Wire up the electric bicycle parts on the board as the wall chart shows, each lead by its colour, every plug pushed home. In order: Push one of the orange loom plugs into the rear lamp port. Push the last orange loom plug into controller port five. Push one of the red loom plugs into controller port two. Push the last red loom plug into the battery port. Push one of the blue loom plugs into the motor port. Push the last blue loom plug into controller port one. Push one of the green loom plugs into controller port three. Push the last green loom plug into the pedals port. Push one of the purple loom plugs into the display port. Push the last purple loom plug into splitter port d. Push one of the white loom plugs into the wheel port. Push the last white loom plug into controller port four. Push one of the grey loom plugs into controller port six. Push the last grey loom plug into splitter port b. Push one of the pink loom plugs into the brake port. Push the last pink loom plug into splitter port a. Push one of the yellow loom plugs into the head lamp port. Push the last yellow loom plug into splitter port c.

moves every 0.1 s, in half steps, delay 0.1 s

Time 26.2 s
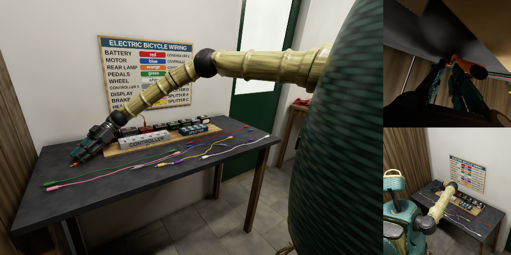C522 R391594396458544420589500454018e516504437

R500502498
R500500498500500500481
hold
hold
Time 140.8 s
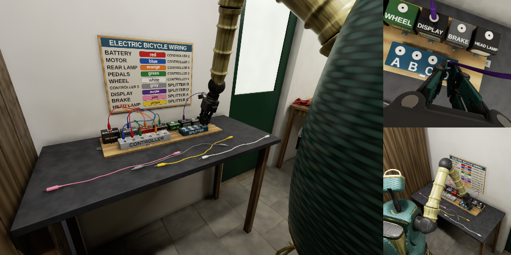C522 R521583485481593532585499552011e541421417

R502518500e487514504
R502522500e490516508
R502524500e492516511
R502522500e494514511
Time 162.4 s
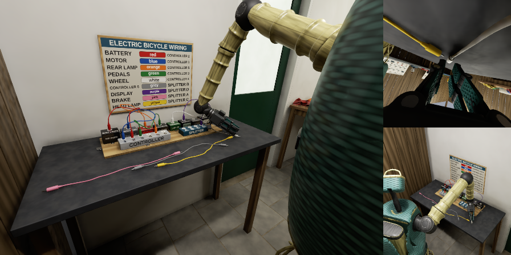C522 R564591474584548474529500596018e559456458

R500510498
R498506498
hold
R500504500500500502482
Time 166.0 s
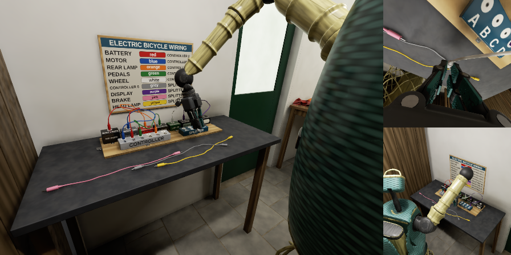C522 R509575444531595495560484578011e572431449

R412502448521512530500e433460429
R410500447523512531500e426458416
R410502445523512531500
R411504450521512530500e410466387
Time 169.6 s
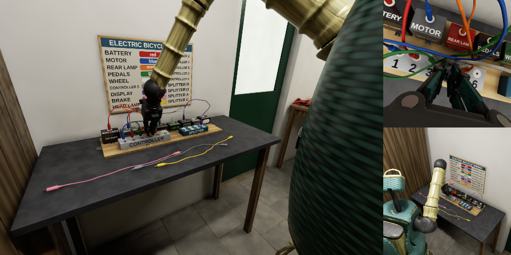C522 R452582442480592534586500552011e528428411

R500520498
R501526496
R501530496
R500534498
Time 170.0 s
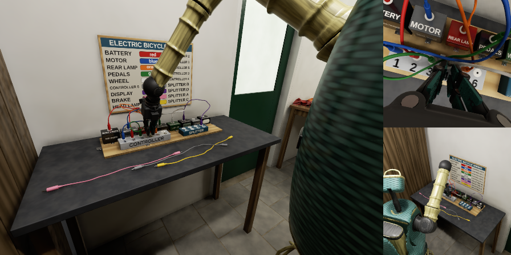C522 R452582442481593530586501552011e531430418

R500498502498500500500
hold
R498490502498500500500
hold
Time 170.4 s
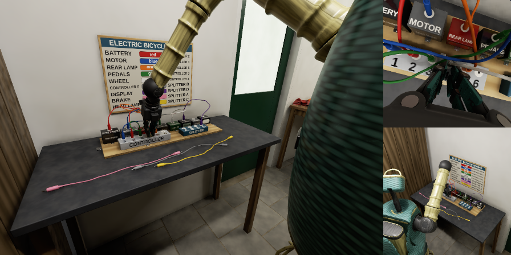C522 R452583442482594529586500552011e532431419

hold
hold
R500490500500500500500
R500488500
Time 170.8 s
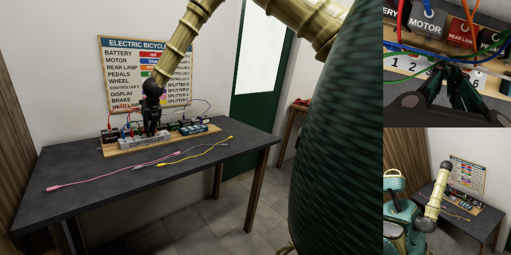C522 R452583442482594528586500552011e533431421

hold
R500490498502500500500
R500490498
hold
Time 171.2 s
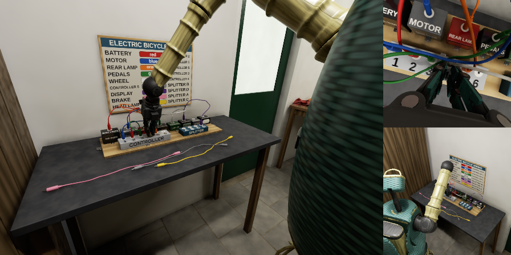C522 R452583442483595527585501552011e534432422

hold
R500498498
R500506498
R500512498
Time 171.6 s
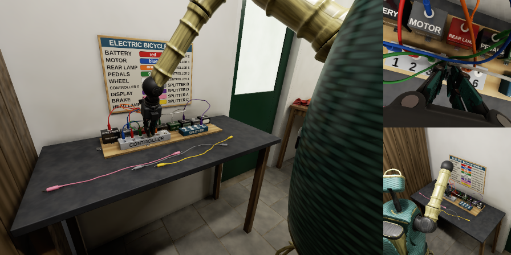C522 R452583442483595527586501552011e533431421

R500518500
hold
hold
R500504500
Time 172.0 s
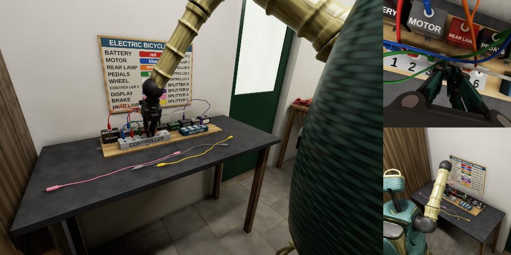C522 R452584442482594529586500552011e531431419

R500498500
hold
hold
hold
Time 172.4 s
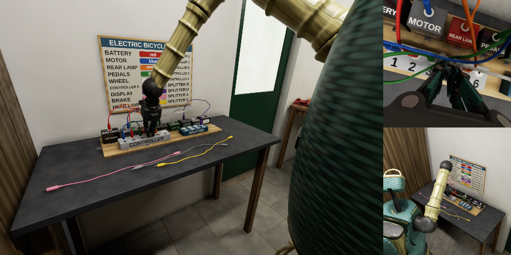C522 R452584442483594528586500552011e532432420

hold
hold
hold
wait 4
R500500500500500500510
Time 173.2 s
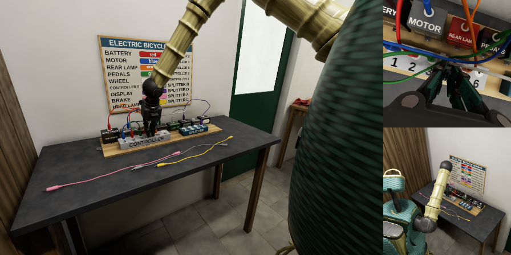C522 R452584442483594528586500552011e532432420

hold
hold
hold
R500496498
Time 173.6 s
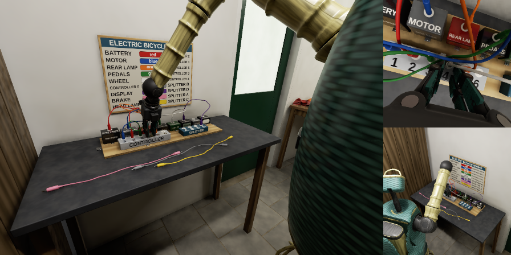C522 R452584442483594528586500552021e532432420

R503482494
R508464489
R511440482496502501500
R514426476491506503500e563462525
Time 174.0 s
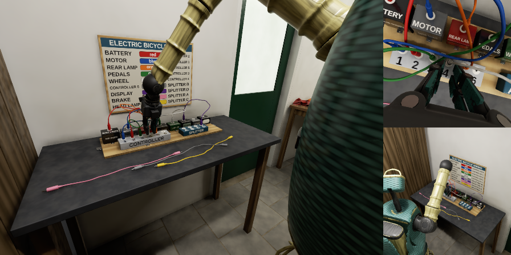C522 R453576440483595527586501551021e537426420

R510426479483512505500e576476550
R509438481473520505500
R509450481469522505500
R510454477468520507500
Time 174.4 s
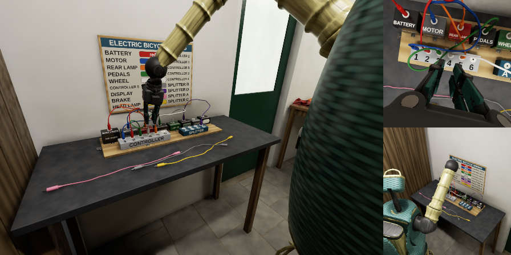C522 R456563436481597514591512539022e553423431

R513458472468520507500
R518466469468522507500
R518480465468522507500
R517494460468522507508e550526550
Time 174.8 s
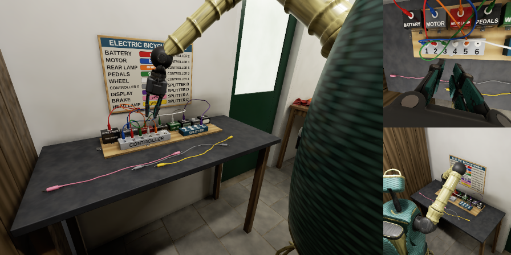C522 R459556429477597495595524520021e566425441

R512502457468522507500e542534550
R507506459468520507500
R503510460468520507500
R499514459468522507500
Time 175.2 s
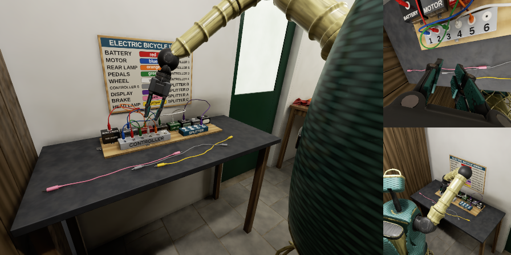C522 R461556421471594480595530502029e572430448

R495516459468522507500
R495516460470522507500
R494518462470520507500
R493518462468520509500
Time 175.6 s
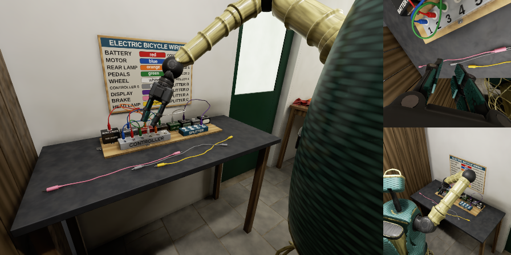C522 R460560412462586466592532479029e576438455

R492520464468522509500
R492520464468522509500
R492522464470522507500
R492522464470520507500
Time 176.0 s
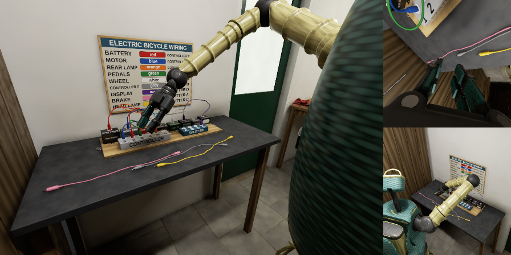C522 R458564404451575454586530458029e579450464

R492524466470522509500
R493526468468522509500
R495528469468522509500
R495530471470522509500
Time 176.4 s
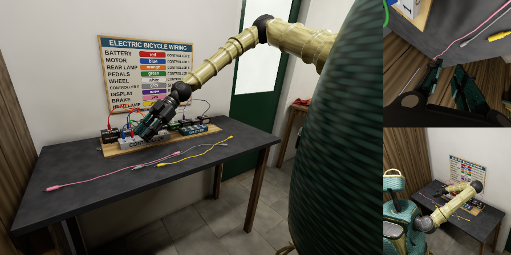C522 R456570396439559448575522437029e582471473

R495532473470522509500
R496536475470520507500
R499538482470520507500
R499538484472520507500
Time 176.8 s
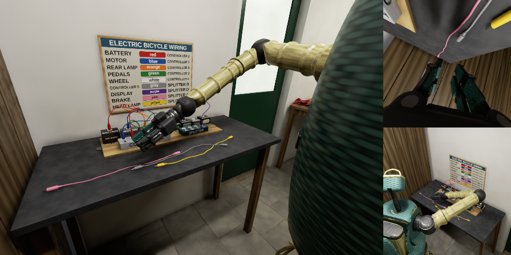C522 R455576391430547447565511425029e586489477

R500544490476518508500
R501552494481514507500e535632500
R500550498487510504500e527602497
R500536500493506503500e517568495
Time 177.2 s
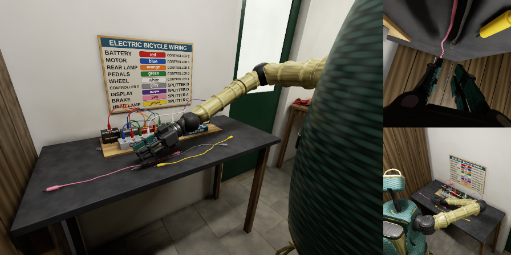C522 R455586389422536449555501417029e593515479

R500520498e509534497
Re502514498
R500502498
hold
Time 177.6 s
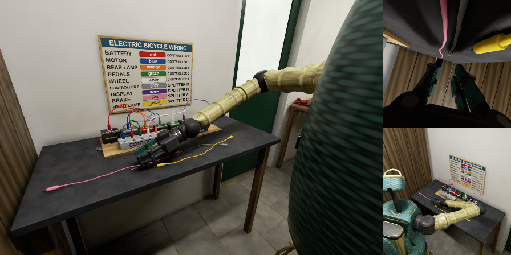C522 R455589389421534449554500416029e595524479

hold
R497510504500498500489
R495522507500496498500
R495526505
R498522502
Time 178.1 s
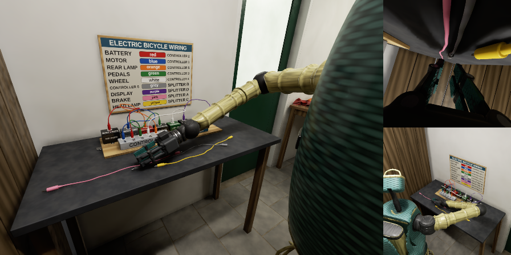C522 R455592390422535448555500417019e595528478

R500516498
R500510498
R500506500
R500504500
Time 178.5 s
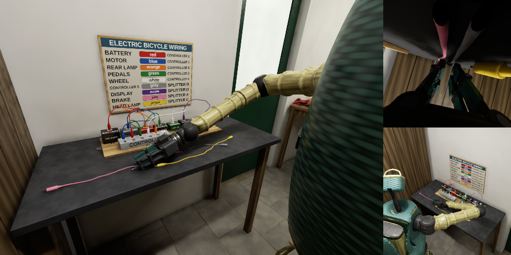C522 R455595390422534448555500417018e596530478

hold
hold
R500504500498500500481
hold
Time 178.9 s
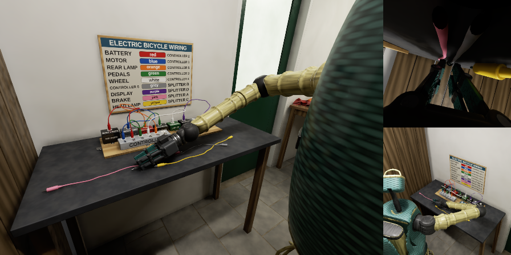C522 R455595390422534448555500417018e596530478

hold
R500504498500500498500
hold
hold
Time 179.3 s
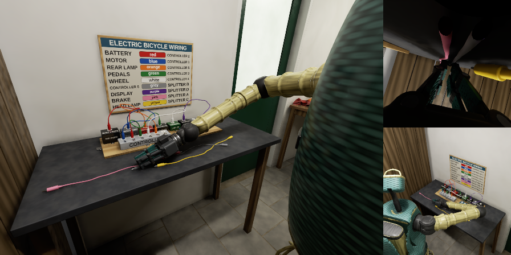C522 R454595390421534448555500417011e596531478

hold
hold
R500488498
R500470498500498498500
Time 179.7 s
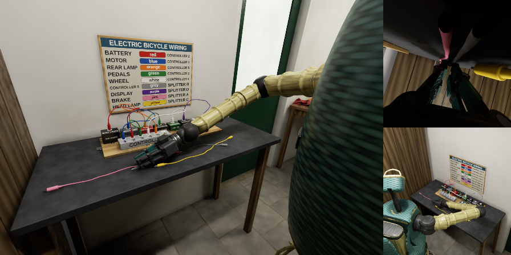C522 R454595390422534448555500417011e596531478

R501454504509494497500
R506448509515488497500
R509450516519484495500
R512460524523482494500
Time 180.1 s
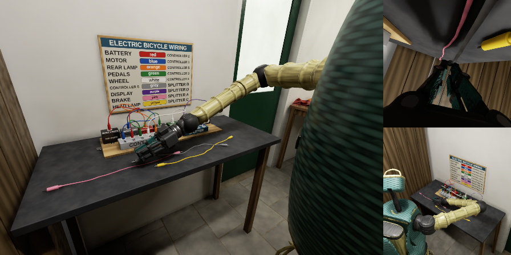C522 R456586392425539446560505420011e594517479

R515468529528480493500
R518474534530480491500
R522480538530478491500
R524484539532476491500
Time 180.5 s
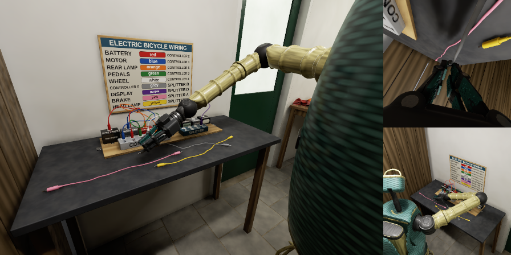C522 R459579398435552445571517432011e591493479

R524488539532476491500
R524490537532478491500
R524492535532478491500
R524494535532476491500e486424475
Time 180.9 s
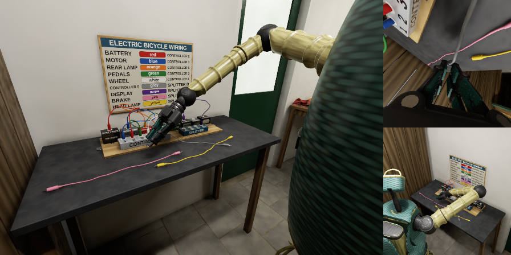C522 R465577407447567449582526449011e589474475

R524496535532476491500e483432473
R524498537532476491500e481432470
R522496534532478491500e479432468
R522496534534478492500e480432466
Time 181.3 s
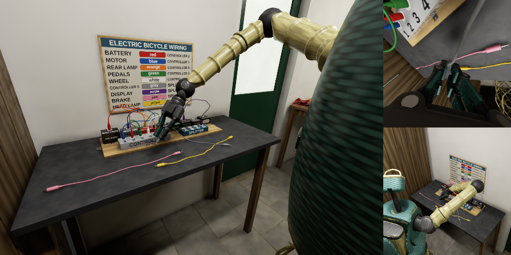C522 R471576416460582459591531474011e586456468

R525496533534476492500e476434463
R525498533532476491500
R524500535532478491500
R522500536532478493500
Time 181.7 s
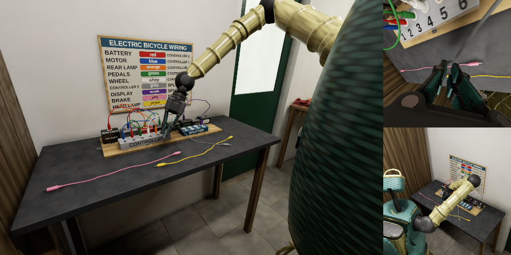C522 R476575423469591471595530494011e583447463

R520500536532476493500
R518502538532476491500
R511502539534478492500e458450450
R505504540534478492500e452454449
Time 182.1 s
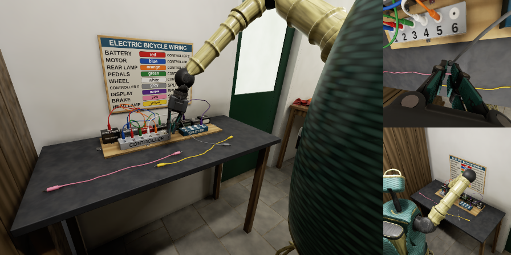C522 R480575432478597490595524519011e576433452

R499504538532476491500e445458444
R489506539532476493500e438464440
R481506537532478493500e430470437
R475506536532478493500e422474433
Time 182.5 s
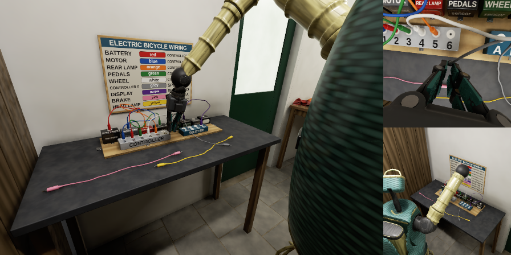C522 R479576440483598507592514537011e567428444

R471508537532478493500e424482436
R466508543525482494500
R468506545517488497500
R475502538508494499500
